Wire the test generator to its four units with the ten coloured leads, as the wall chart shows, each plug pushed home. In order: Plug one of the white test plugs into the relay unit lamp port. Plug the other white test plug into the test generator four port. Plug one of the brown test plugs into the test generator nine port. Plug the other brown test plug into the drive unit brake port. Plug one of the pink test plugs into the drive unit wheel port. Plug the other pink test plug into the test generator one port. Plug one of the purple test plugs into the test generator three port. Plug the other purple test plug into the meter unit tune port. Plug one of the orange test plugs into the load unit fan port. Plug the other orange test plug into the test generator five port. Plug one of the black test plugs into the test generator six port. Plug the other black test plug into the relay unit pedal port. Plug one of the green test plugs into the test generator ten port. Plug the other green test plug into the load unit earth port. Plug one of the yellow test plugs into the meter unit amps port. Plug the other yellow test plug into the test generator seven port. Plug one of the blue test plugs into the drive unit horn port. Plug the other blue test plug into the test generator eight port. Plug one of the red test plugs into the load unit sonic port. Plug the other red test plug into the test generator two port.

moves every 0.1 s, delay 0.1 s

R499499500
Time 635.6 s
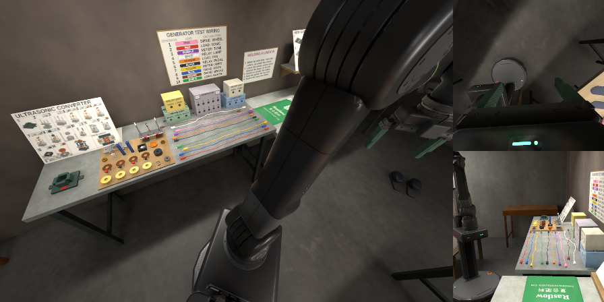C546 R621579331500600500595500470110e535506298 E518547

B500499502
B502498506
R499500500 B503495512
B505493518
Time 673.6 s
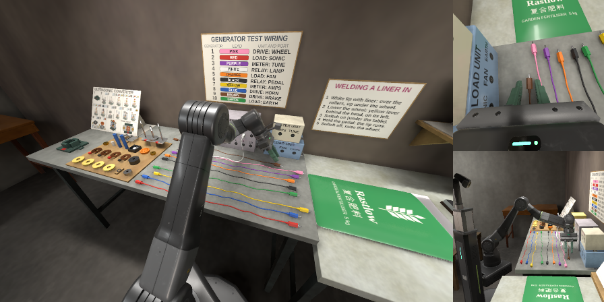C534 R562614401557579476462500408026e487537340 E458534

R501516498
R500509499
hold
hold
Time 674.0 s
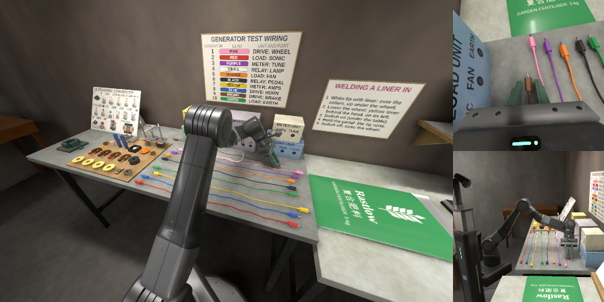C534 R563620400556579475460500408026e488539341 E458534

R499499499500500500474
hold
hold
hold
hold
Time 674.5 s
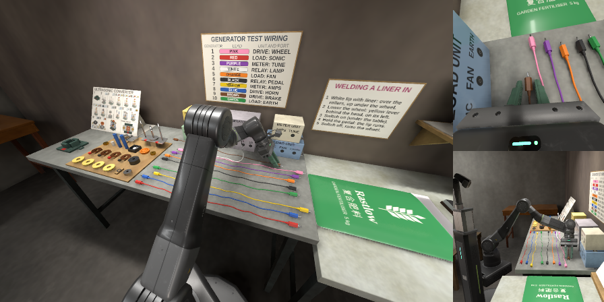C534 R563620400556579475460500408015e488539341 E458534

hold
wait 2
R502489497
R505479491501499499500
R512474479501496500500
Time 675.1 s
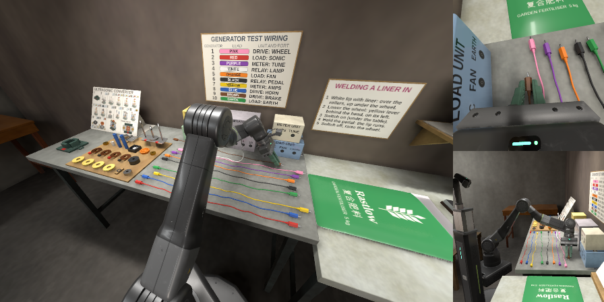C534 R564616399557579476461500408015e488536339 E458534

R519474468500494500500
R523474462500493500500
R524473461500493500500
R524472460500493500500
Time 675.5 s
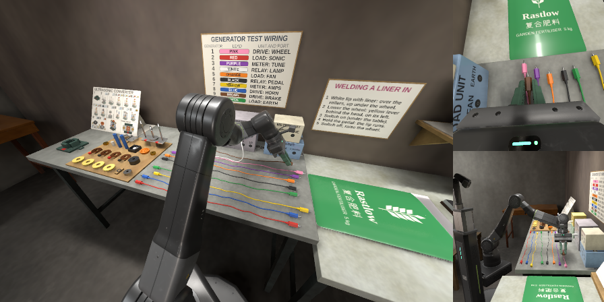C534 R574604384559579482471500404015e489527325 E458534

R524472460500492499500
R524472460500492499500
R523471460500492500500
R519471460499491500500
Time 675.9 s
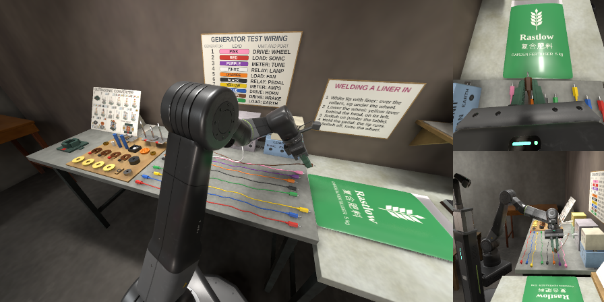C534 R586591364561579491484500401015e488519310 E458534

R513470461499489500500
R500471466500485500500
R487473473500483499500
R473479483500482499500
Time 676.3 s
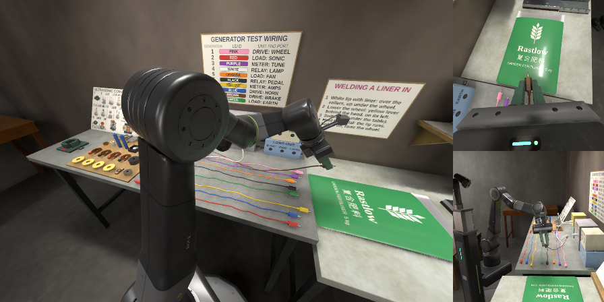C534 R586580352562578503504500400015e480513294 E458534

R462485494500482500500
R453490502500482501500
R447493507500482501500
R445495511500481500500
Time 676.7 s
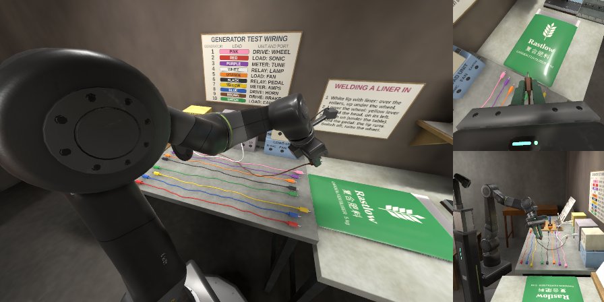C534 R567575351559578520531500405015e466509279 E458534

R445497515500481500500
R448500521500481501500
R452502527500481501500
R458505535500482501500
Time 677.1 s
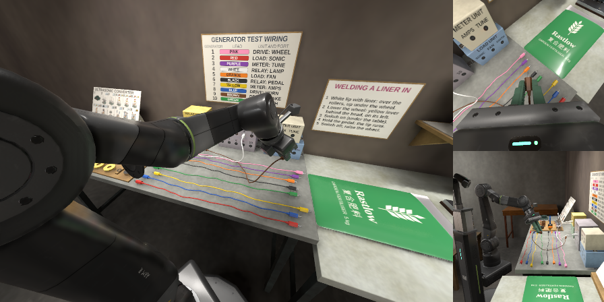C534 R545575360551578535557500418015e459508269 E458534

R464509542500482501500
R472512549500483501500
R480514552500485500500
R488516554500487500500
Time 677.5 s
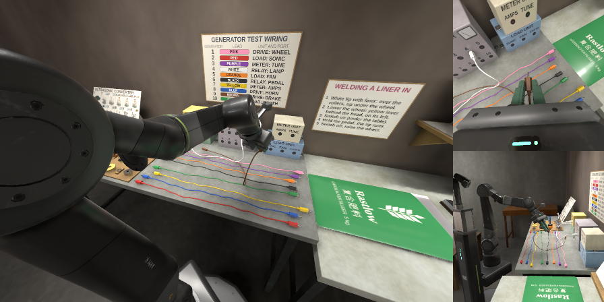C534 R532580380541579546576499435015e463509277 E458534

R493517554500489501500
R495517554501489501500
R496518553501489500500
R498522548501489500500
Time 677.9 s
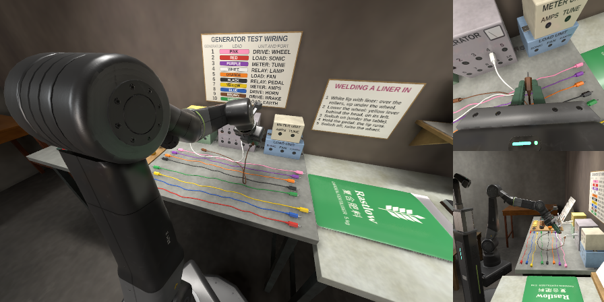C534 R530587403532579552586500448015e469511295 E458534

R499527542500488500500
R501532532500488500500
R501534524501488500500
R496531517501491500500
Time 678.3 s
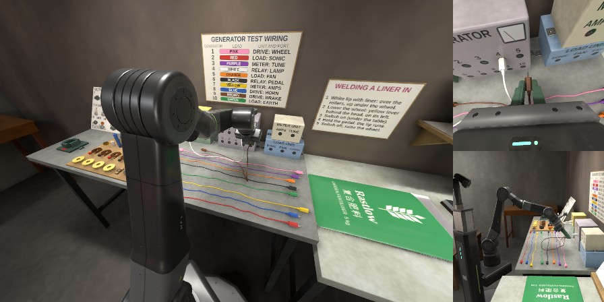C534 R530601418522579558594500465015e474517311 E458534

R489525513500494500500
R483518510
R481512509500499500500
R482509508
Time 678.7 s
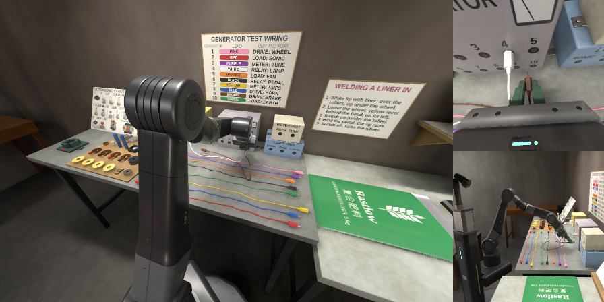C534 R523609423519579559595499470015e474519316 E458534

R485507506
R491504503
hold
hold
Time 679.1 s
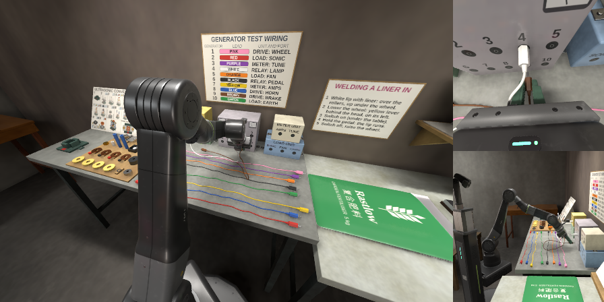C534 R519612425519579559595500470015e473520318 E458534

hold
hold
hold
hold
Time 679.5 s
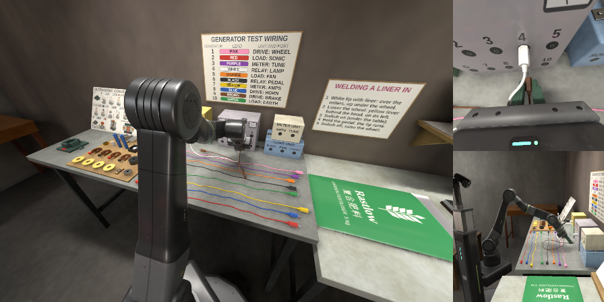C534 R519612425519579559595500470015e473520318 E458534

hold
hold
hold
R500500504
R502500509
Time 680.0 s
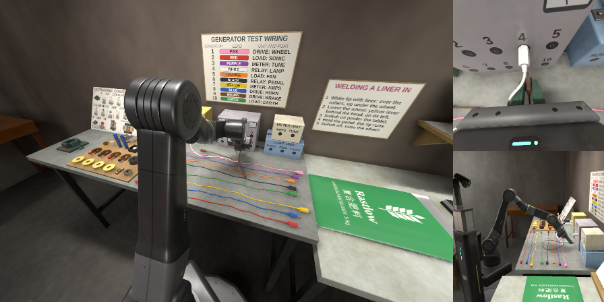C534 R519612425519579559595500470015e473520319 E458534

R502500509
R502499507
R502498507
R503499507
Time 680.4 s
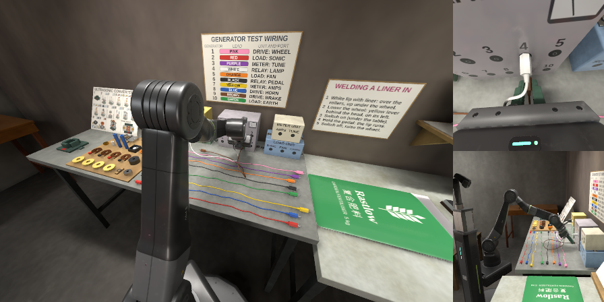C534 R520612429519579559595499470015e474521322 E458534

R503499509
R503500510501500500500
R503499510
R503500510
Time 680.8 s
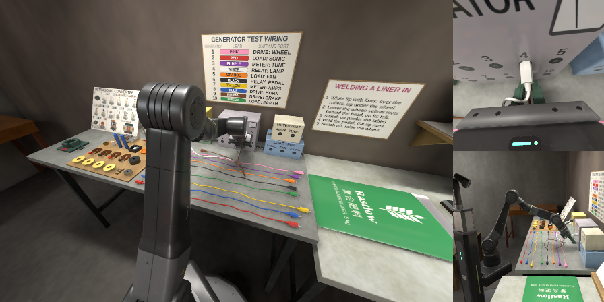C534 R521612432519579558595499470015e475523324 E458534

R502500508
R502499506
R501499503
R499499499
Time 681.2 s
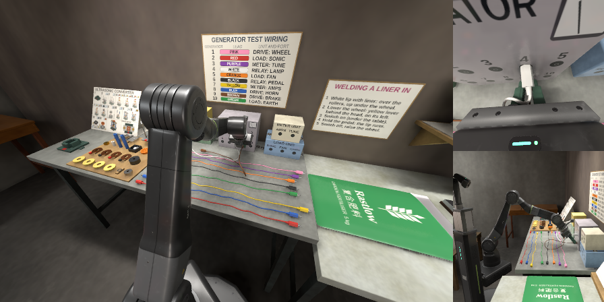C534 R522612432519579558595499470015e475523324 E458534

R499499498
hold
hold
hold
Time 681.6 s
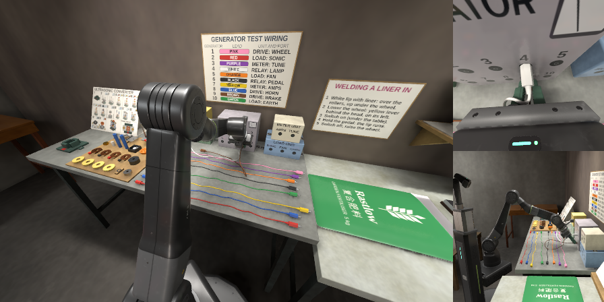C534 R521612432519579559595499470015e474523323 E458534

hold
hold
hold
R499499498500500501511
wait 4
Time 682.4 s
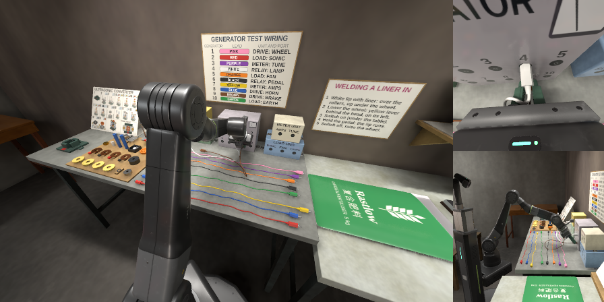C534 R521612431518579559595500470026e474522323 E458534

R500499499
R499495496
R497488490
R502482484
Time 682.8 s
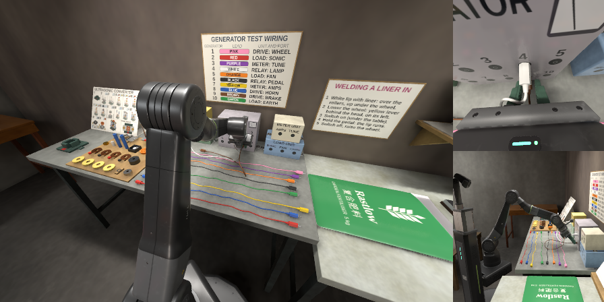C534 R521609429518579559595500470026e474521320 E458534

R513483480
R519482477
R520479476
R512472476500499500500
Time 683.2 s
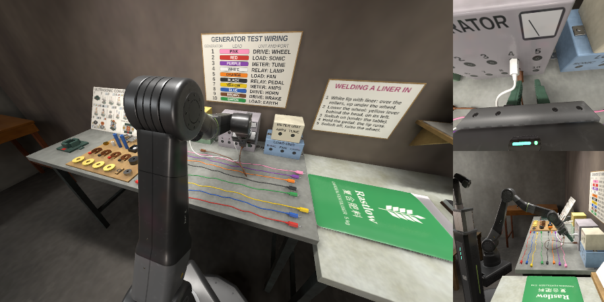C534 R527603422518579559595500470026e475517312 E458534

R499464478500497500500
R488463483500494499500
R481470491500489500500
R477476497499485500500
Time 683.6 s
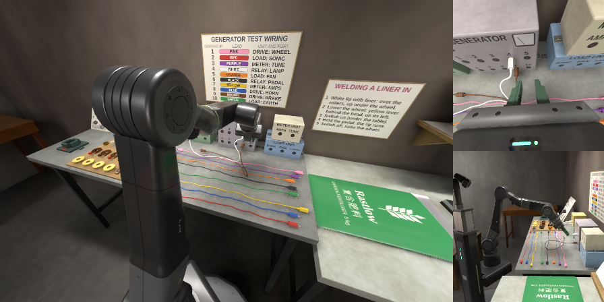C534 R526588413514578561597500477026e472513301 E458534

R474479499499483500500
R472481499500482500500
R473484500500481500500
R474486501500481500500
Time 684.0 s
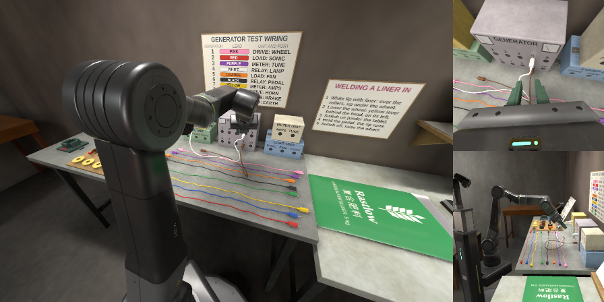C534 R514580413499579562600499503026e470512298 E458534

R474489502500481500500
R474493503500482501500
R474496504500482501500
R475499505500481500500
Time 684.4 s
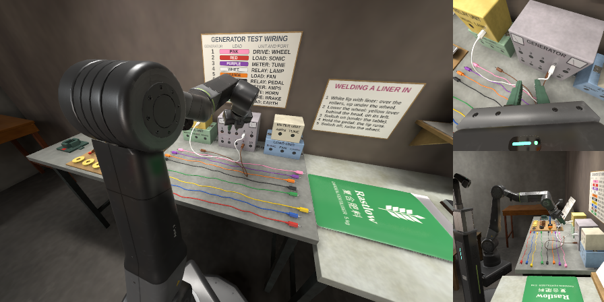C534 R503576414481579559595500531026e470512299 E458534

R475502506500481500500
R475506506500481500500
R475508507500481500500
R476511508500482501500
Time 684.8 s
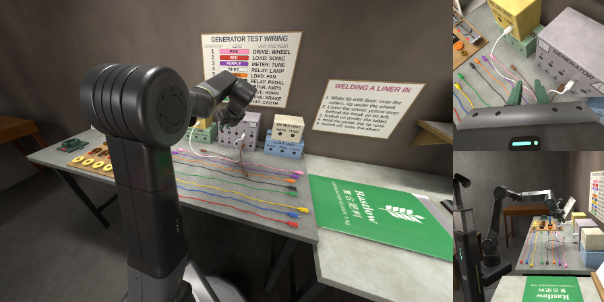C534 R491578418464579549580499560026e471514306 E458534

R477514510500482501500
R477518511500482500500
R478521511500481500500
R478523511500481500500
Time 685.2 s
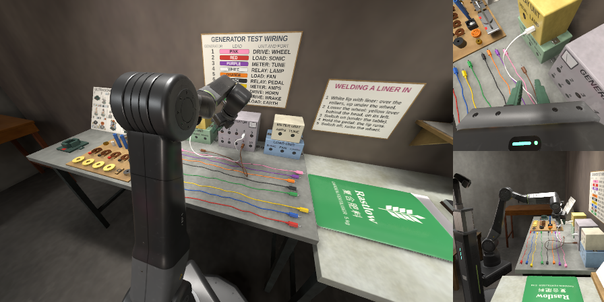C534 R481586422451579537560500580026e473519316 E458534

R479527513500482500500
R479531513500484500500
R480534512500486500500
R483531509500490500500
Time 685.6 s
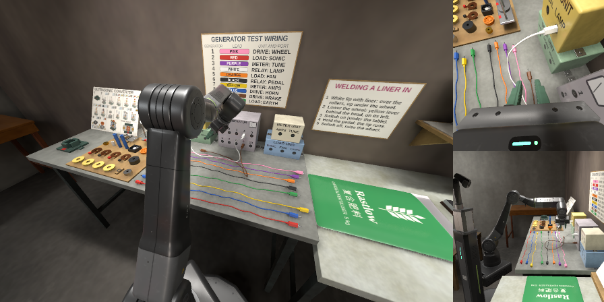C534 R473597427444579525541500591026e473526330 E458534

R489524505
R493515502501499501500
hold
hold
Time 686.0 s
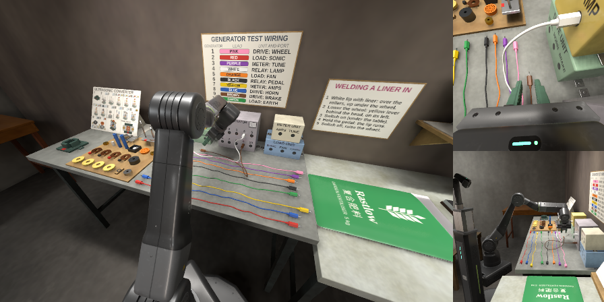C534 R468607430442579521535500594026e473529334 E458534

hold
hold
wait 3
R500500500
hold
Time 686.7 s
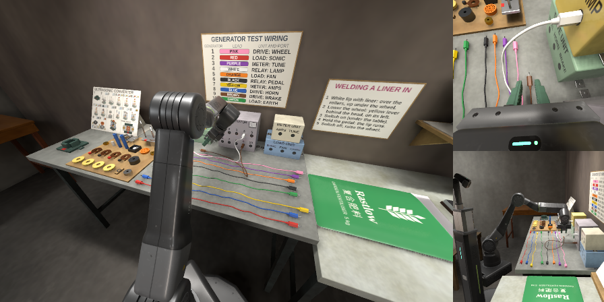C534 R469607430442579522535500594026e473529334 E458534

R500499499
hold
hold
R495507501
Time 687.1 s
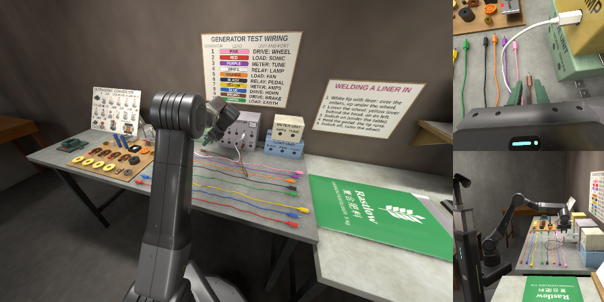C534 R469607430442579522535500594026e473529334 E458534

R490515503
R489521504
R492522503
R496521500
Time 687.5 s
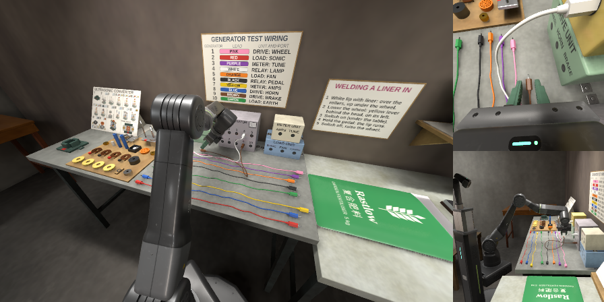C534 R465615432442579522535500594026e472531337 E458534

R499515499
R500507499
hold
hold
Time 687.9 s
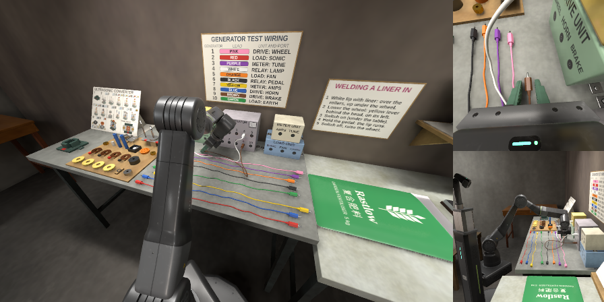C534 R465620432442579522535500594026e472532339 E458534

R499499499500500499474
hold
hold
hold
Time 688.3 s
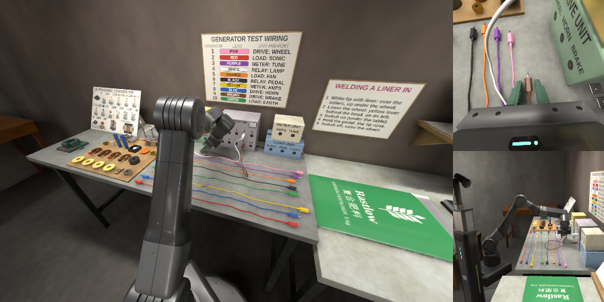C534 R464620432443579522535500594015e472532338 E458534

hold
hold
R500498499
R500492499500501500500
R500486499500502500500
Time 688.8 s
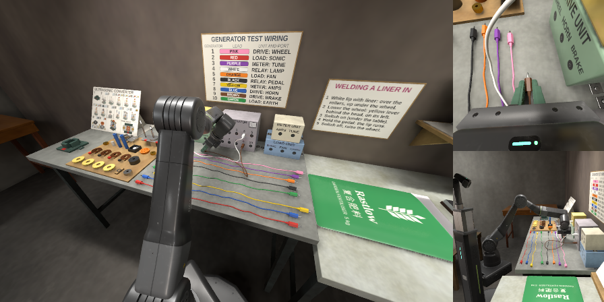C534 R464618432443579522536500593015e472532338 E458534

R500486499500506500500
R500491499500511500500
R501494500500514500500
R501494500501516500500
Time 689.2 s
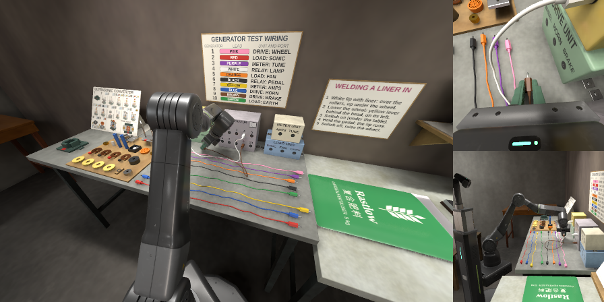C534 R465614432447579531551500586015e470528333 E458534

R501494500501518500500
R500493500500518500500
R500494500500518500500
R500494500500518500500
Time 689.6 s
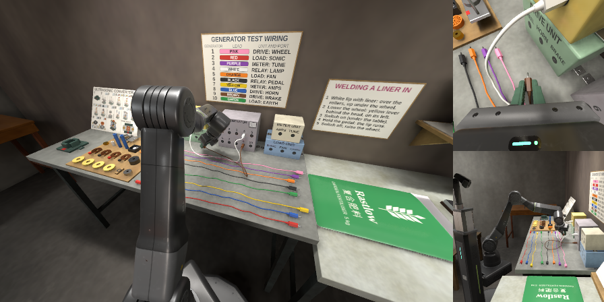C534 R465612433456579543570500571015e467524326 E458534

R501494501500518500500
R500495502500518500500
R500496502500518500500
R500497501500518499500
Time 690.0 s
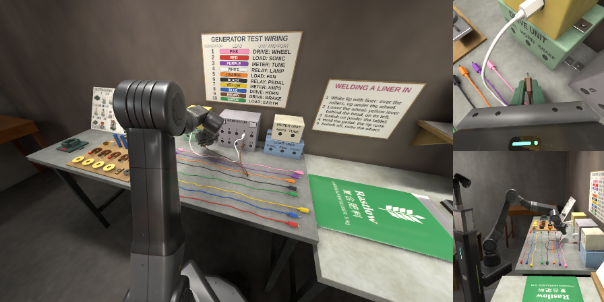C534 R465611434471579554589500546015e464521321 E458534

R500497502501518499500
R499497503501518500500
R499497504500518500500
R499498503500518500500
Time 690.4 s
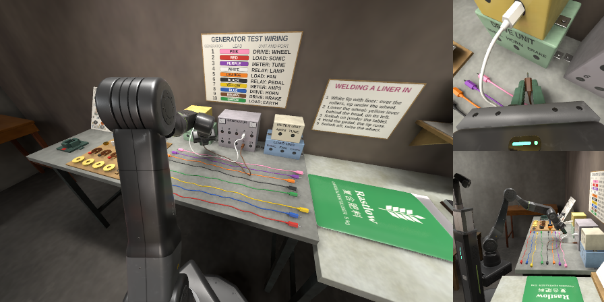C534 R465610435485579560597500524015e460519319 E458534

R499498503500518500500
R499498504500518500500
R498499505500518500500
R498500505501518500500
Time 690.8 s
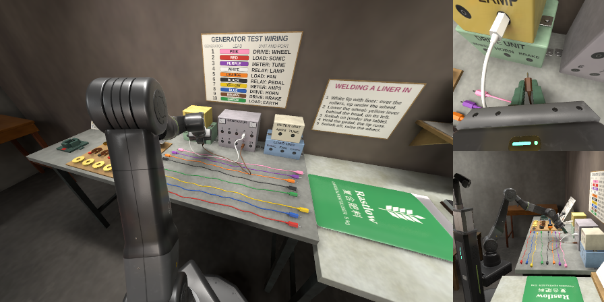C534 R465609437502579561600500497015e456520320 E458534

R497502507501518500500
R495504509501516500500
R496504508501512500500
R497503505501508500500
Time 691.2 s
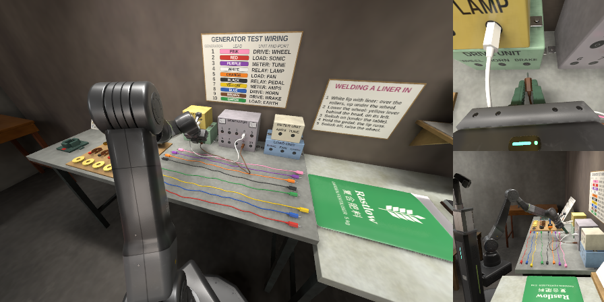C534 R463611441516579560597500474015e452523325 E458534

R499501502500505500500
R500500500
R500499499500500500500
hold
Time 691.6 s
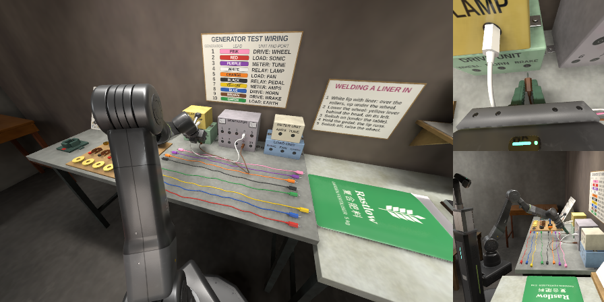C534 R463612442519579559595500470015e452524326 E458534

hold
R502499504
R504499508
R503499509
R502498507
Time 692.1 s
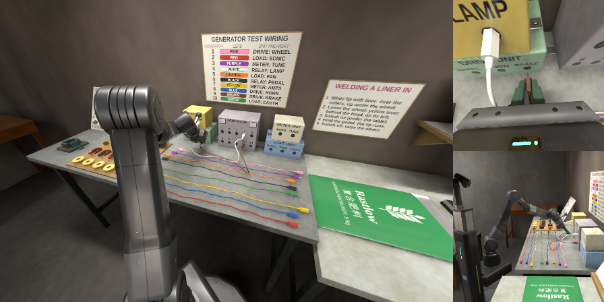C534 R464612445518579559596500470015e452525328 E458534

R502498506
R503499507
R503499508
R503499509
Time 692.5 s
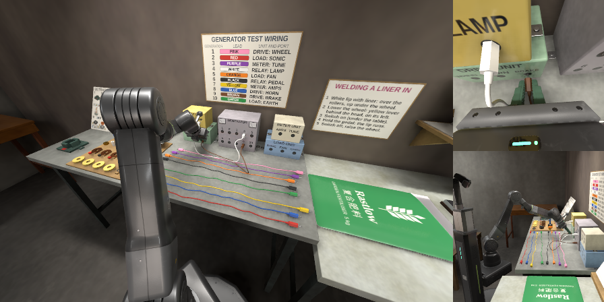C534 R465612448519579559596500470015e452526331 E458534

R503499509
R503499510
hold
hold
